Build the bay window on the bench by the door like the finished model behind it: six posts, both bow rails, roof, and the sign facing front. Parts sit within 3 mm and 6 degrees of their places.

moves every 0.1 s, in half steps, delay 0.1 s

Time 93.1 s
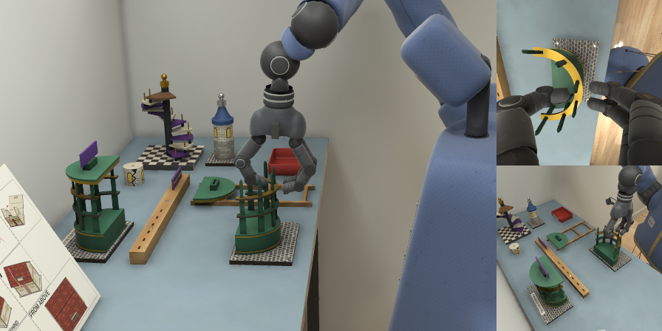C520 R503658640494600502599506487030t500472658i515525660m485525660e570547729

hold
hold
R501486497
R501468497
R502444499
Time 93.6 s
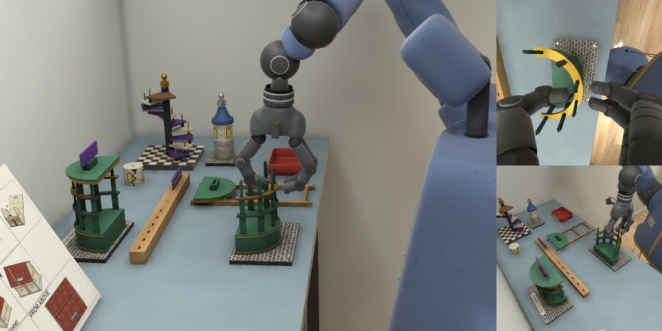C520 R503657640494600502599506487032t500471658i515526660m485527660e570546729

R500422500e544474487
R490424518e544476491
R476446548501500497500e536490505
R462472574e526504519
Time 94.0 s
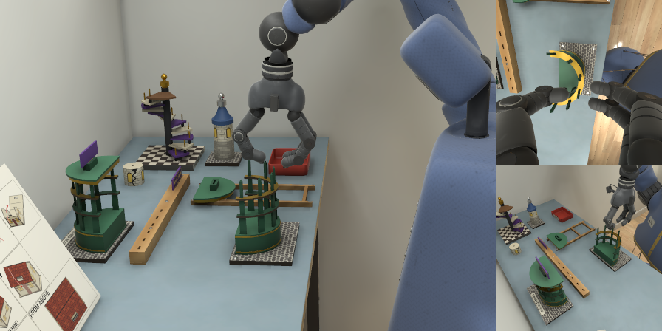C520 R502642642494600502599507487032t500471658i515526660m485527660e578542727

R456490587e518512524
R455496590e512512526
R457500589502500499500e507512522
R457508586501500497500e501514521
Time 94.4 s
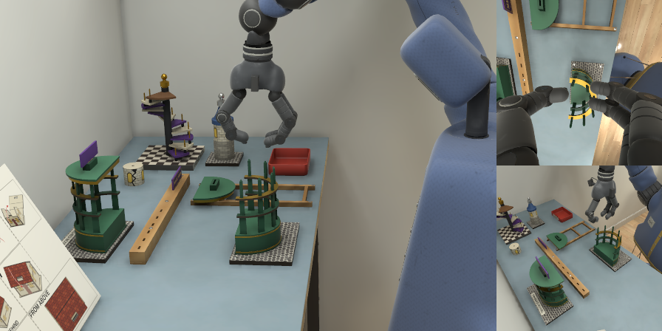C520 R493639660495600501599505487032t500471658i515526660m485527660e583543732

R456518584e497514518
R457534582502502499500e502502503
R461548577e496504505
R465558572503500501500e484520520
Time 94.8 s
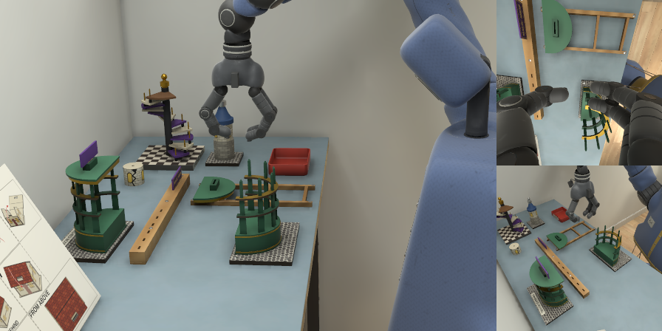C520 R483643679498600500599502487032t500471658i515526660m485527660e583545735

R466566569502500499500e474534530
R466568566e471538533
R467568564e469542536
R469564562500500500500e467550542
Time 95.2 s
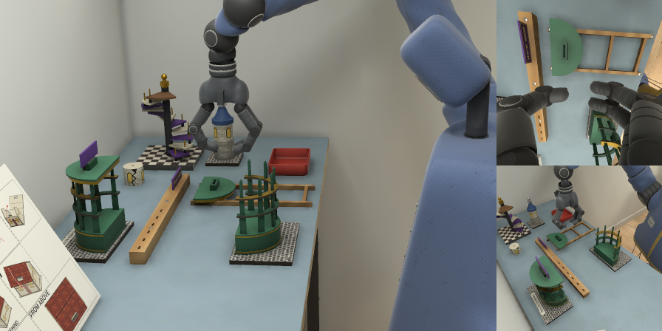C520 R476657695499600500599501487032t500471658i515526660m485527660e578551740

R471558556e470546535
R478546544
R486530530503500501500
R492516514
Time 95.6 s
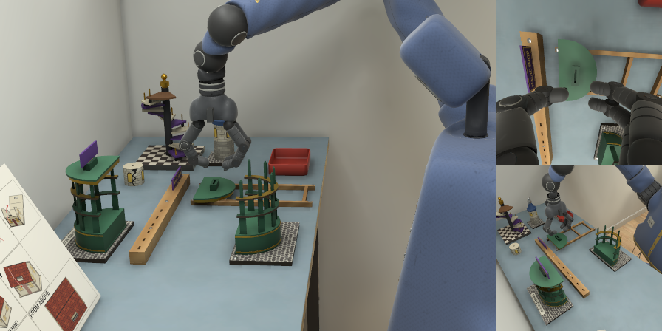C520 R469670708500600499599500487032t500471658i515526660m485527660e572560747

R496506505
hold
hold
hold
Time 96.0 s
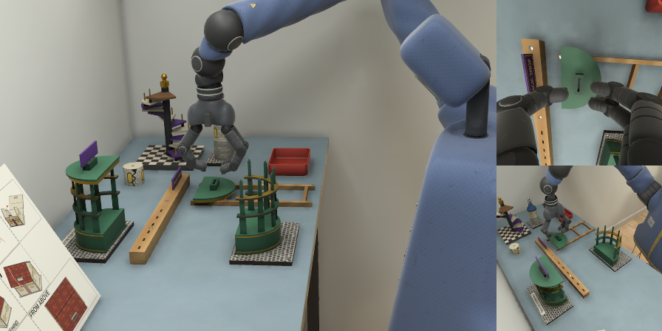C520 R468672711500600500599500487032t500471658i515526660m485527660e571561748

hold
R501516497
R501532497
R502536499
R501532497
